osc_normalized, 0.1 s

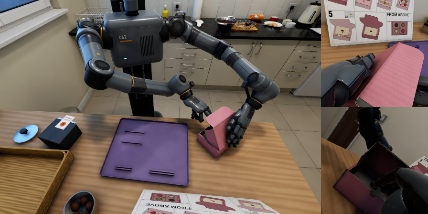R 512 227 915, 35 15 -92, 84 39 38, 96, tips 17 -13 122, 29 106 124, 6 108 124, -13 40 67. L 570 298 939, -41 -52 -75, -90 38 22, 27, tips 58 -103 74, 33 -143 96, 6 -150 104, -22 -144 97. Camera 884 -88 1481, -66 18 -73, 27 96 -1

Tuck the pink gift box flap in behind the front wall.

[-0.007, 0.001, 0.003, 0.000, 0.000, 0.000, -1.00, 0.000, 0.000, 0.000, 0.000, 0.000, 0.000, 0.000, 0.000, 0.000, 0.000, 0.000, 0.000, -0.002, 0.001, 0.005, 0.000, 0.000, 0.000, 0.42, 0.000, 0.000, 0.000, 0.000, 0.000, 0.000, 0.000, -0.010, -0.010, 0.000, 0.000, 0.000]
